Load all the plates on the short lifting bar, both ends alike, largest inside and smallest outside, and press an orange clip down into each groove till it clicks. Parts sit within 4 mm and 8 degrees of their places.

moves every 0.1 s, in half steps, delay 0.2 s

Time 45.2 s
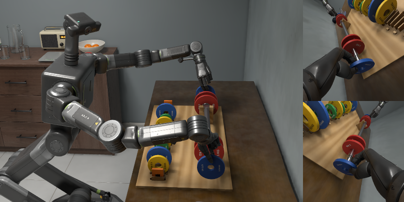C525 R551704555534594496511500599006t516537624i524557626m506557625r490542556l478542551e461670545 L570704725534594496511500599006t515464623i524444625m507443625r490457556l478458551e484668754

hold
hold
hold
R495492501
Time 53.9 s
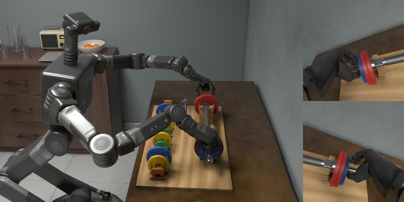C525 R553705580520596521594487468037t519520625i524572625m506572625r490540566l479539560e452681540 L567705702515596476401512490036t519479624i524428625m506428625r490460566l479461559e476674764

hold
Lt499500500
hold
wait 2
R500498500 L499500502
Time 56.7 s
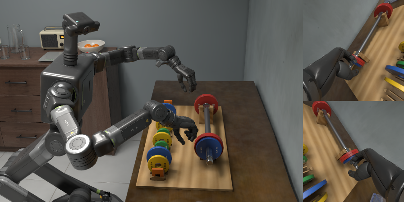C525 R528697580521598504583480552020t515529625i524564625m506564625r490540566l479539560e433673526 L541695700519598492430519569020t515471624i524436625m506436625r490460566l479461560e463668777

R455496508488466497500 L454498484511534493500
R455496508489466496500 L454500484511534493500
R458496508487466495500 L456498483511534493500
R458498508487466495500 L456498483511536493500
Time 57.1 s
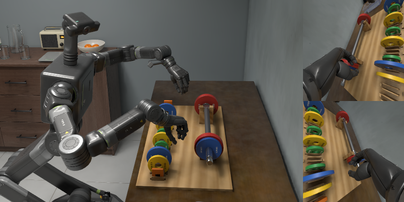C525 R519696582524597500566484573020t515529625i524564625m506564625r490540566l479539560e428672524 L532695696523597495451516586020t515471624i524436625m506436625r490460566l479461560e461667778

R459500510489466496500 L456500483511536493500
R460500509489464496500 L456500483510534492500
R460500509487464495500 L460502485510534492500
R464502506487466495500 L461504488511534493500
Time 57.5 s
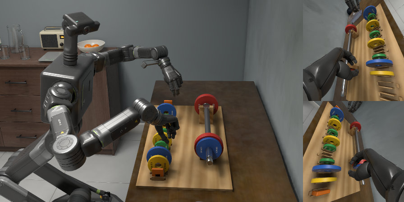C525 R511696583528596498545489589020t515529625i524564625m506564625r490540566l479539560e425671523 L523695692528596497476510597020t515471624i524436625m506436625r490460566l479461560e461667778

R471506506488470497500 L468506490510532494500e503494499
R478508506490472497500 L475508492508528495500
R484510504492478498500 L482510494505522496500
R489512503494484499500 L489514496505516496500
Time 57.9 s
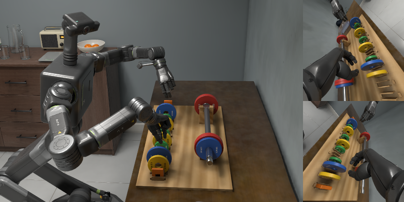C525 R504697585533594496521497598020t515529625i524564625m506564625r490540566l479539560e423671522 L516696690532595497501503600020t515471624i524436625m506436625r490460566l479461560e461667778

R493514503 L494516499504510498500
R497516501500496500500 L496516500
R498510499 L497510501
hold
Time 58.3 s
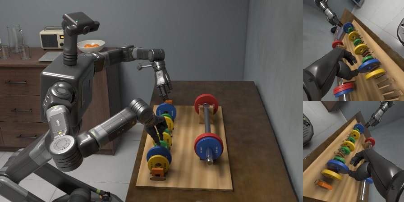C525 R503701585534594496511500599020t515529625i524564625m506564625r490540566l479539560e423672522 L514700689534594496511500599020t515471624i524436625m506436625r490460566l479461560e462668778

hold
hold
R496514502 L500514500
R496528502 L500530500498498499500
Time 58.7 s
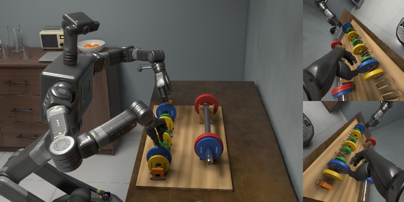C525 R503702585534594497511499599020t515529625i524564625m506564625r490540566l479539560e423672522 L514701689534594496511500599020t515471624i524436625m506436625r490460566l479461560e462668778

R497538501 L499540502
R497536501498502499500 L499538502
R499528502 L497530501
R499518502 L497520501
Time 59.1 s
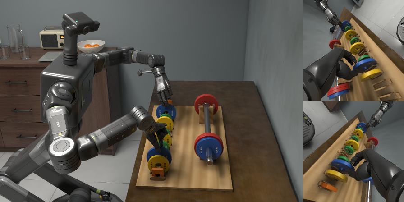C525 R502709585534594496511500599020t515529625i524564625m506564625r490540566l479539560e422674522 L514709689534594496510501599020t515471624i524436625m506436625r490460566l479461560e460671778

R497508501 L497508501500500500500
hold
hold
hold
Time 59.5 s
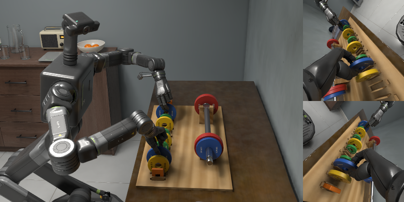C525 R502712585534594496512500599020t515529625i524564625m506564625r490540566l479539560e421675522 L514712689534594496510500599020t515471624i524436625m506436625r490460566l479461560e460672778

R500498500t500504500i500498500m500498500 Lt500498500i500503500m500502500
Rt500506500i500496500m500496500 Lt500495500i500505500m500505500
Rt500506500i500496500m500496500 Li500505500
Rt500505500i500495500m500496500 Lt500496500i500505500m500505500
Rt500501500i500495500m500496500 Lt500496500i500506500m500505500
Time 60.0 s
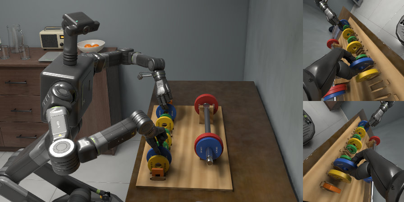C525 R502712585534594496512500599012t515534625i524561625m506561625r490540566l479539560e421675523 L514712689534594496510500599012t515467624i524440626m506440625r490460566l479461560e460672778

Ri499500500m500498500 Lt499500500i500501500m500501500
Rt502524490i498490496m500491495r500500499l500500499 Lt502478491i498511495m499509495r500500498l500500499
Rt506545474i496480490m499481489r500500497l501500497 Lt506457475i496521489m499519488r500500497l501500497
Rt510554458i495471484m498474482 Lt510447460i494529483m498527482
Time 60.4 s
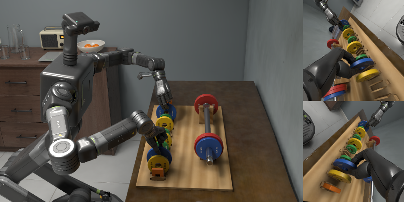C525 R502712585534594496512500599009t515535625i523559625m506559625r490540566l479539559e421675523 L514712689534594496510500599009t515466624i524442626m506442625r490460566l478461559e460672778

Rt510552460r500500497l501501497 Lt510450462r500500497l501499497
R497494501i495471484m499473483r500500497l501500497 L500492500i500530483r500500497
R497484501t510551461l500500498 L499482502t509451463i496530483r500500497l500500498
R497472501r500500497l500500498 L497466501r500500497l500500498
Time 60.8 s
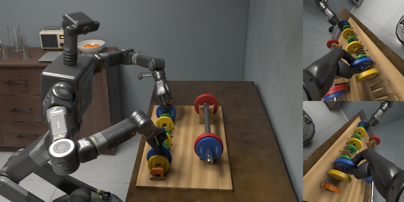C525 R502712585534594496512500599006t515538624i523559625m506559624r490540562l479539556e421675522 L514712689534594496511500599006t516463623i523442625m506442625r490460562l479460556e460672778

R497452501 L500444500
R500442500r500501497l500501498e512482500 L502426501r500499497l500499498
R508438498500500500500e522484502 L521422501
R524444495e533492508 L541426501e534480478
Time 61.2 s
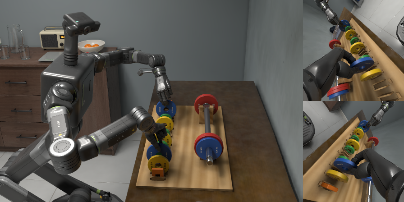C525 R503705585534594496512500599006t516538624i523559625m507558625r490540559l479540553e422673522 L515702689534594496511501599006t517463623i523442625m506442625r490460559l479460553e461669778

R545452492r499501498l500501499e547498514 L554438507t507451463i494529484r500499499l500499498e533480476
R560456485e556498519 L555452517e526484480
R560466478e551500519 L550472537e513494489
R555474470r500502499l500501499e541498517 L550484557r499499499e500498500
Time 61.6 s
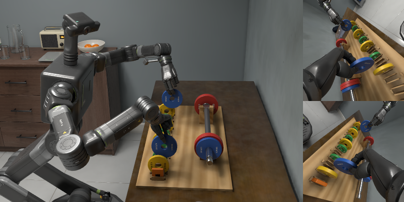C525 R512696583533594496511500599006t516538624i523559625m507558625r490542557l478541552e431672525 L526690691534594496511501599006t517463623i524442625m507442625r490459557l478459551e468666773

R547486456e530498513 L552498577e492500505
R543496440e523500512 L552506589e492502505
R542504425e522500511 L553512595e496504502
R543508423e523500512 L552512592e503504495
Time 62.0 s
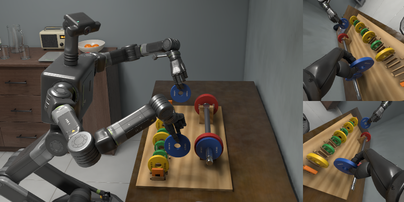C525 R523694573534594496511500599006t516538624i523559625m507558625r490543556l478542551e438672528 L537691706534594496511501599006t517463623i524442625m507442625r490458556l478458551e467666774

R542512430e527500516 L554514586e512502488
R544512442e534498520 L553514576e521500480
R550516455e547498530 L557518557503500499500e535502469
R557518467e558496539 L562520537t506451464r500499499e548502454
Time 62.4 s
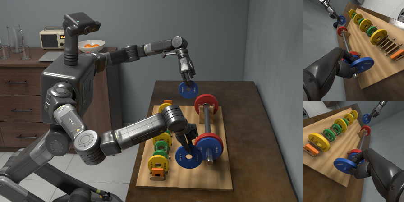C525 R534697558534594497511500599006t516538624i523559625m507558625r490543556l478542551e444672532 L550695725534594495511501599006t517463623i524442625m507442625r490458556l478458551e468667773

R556516480e560492543 L569522518e556498441
R551514489499500497500e555488544 L567522505e560496431
R539508500e546488539 L553518492e552494433
R525502508 L536510482e543494444
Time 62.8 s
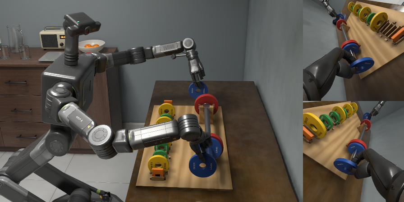C525 R546703553534594497511499599006t516538624i523559625m507558625r490543556l478542551e456670540 L565702730533594496511500599006t517463623i524443625m507442625r490457556l478458551e479667762

R510496515 L515502479e522498467
R501494517 L500494477e511498486
R496492514 L495490485e504498493
Rt508551462 Le505498491
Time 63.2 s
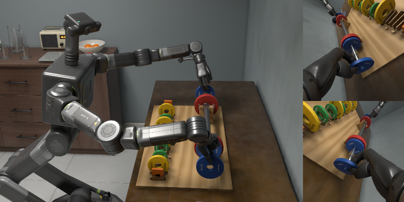C525 R551704555534594496511500599006t516538624i523559625m507558625r490543556l478542551e460670544 L570704726534594496511500599006t517463623i524443625m507442625r490457556l478458551e484667755

hold
hold
L494494499
L494492499
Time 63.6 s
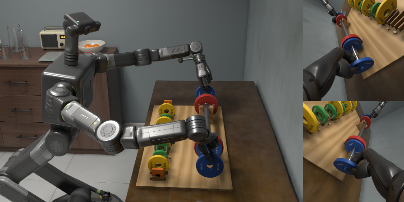C525 R551704556534594496511500599006t515538624i523558625m507558625r490543556l478542551e460670544 L570704726534594497511500599006t517463623i524443625m507442625r490457556l478458551e484667755

hold
hold
hold
R495492501
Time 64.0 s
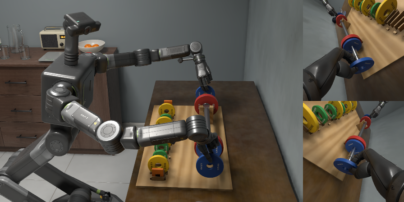C525 R551704556534594496511500599006t515538624i523558625m507558625r490543556l478542551e460670544 L570704726534594497511500599006t517463623i524443625m507442625r490457556l478458551e483667755

L494490499
Lt505451464
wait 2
R498492508502498501500 L497492493497502501500
R498492515503496499500 L498492485496504500500
